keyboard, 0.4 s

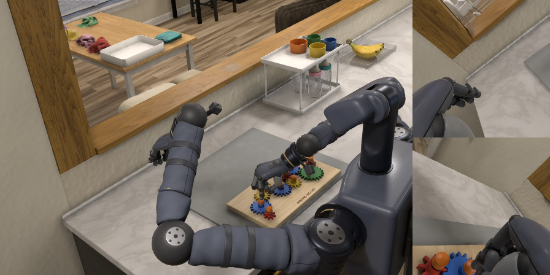R 82 1032 1304, -28 96 -3, -95 -28 -13, 0, tips 21 44 80, 17 47 124, 6 43 75, -10 40 67, -22 39 60. L -157 787 1157, 0 100 1, 72 1 -70, 96, tips 15 12 123, 21 -106 124, 4 -106 125, -13 -107 122, -28 -104 102. Base. Camera 1109, -5 52 85, 100 10 0

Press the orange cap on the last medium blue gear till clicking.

R> f10 w1 index 1 1 1 L> d4 s3
